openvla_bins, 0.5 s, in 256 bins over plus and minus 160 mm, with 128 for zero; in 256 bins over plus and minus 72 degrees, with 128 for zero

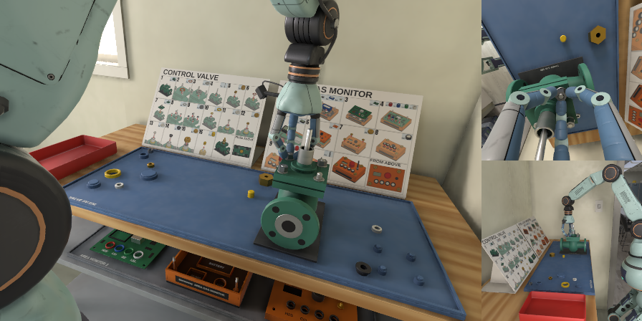R 110 -19 586, -7 91 41, 90 -12 41, 15, tips 0 -17 146, 14 8 146, -13 6 146. Base. Camera 1238, 6 -91 -41

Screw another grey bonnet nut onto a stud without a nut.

128 128 128 134 52 94 25 128 132 129 127 127 129 128 129 129 128 128 128
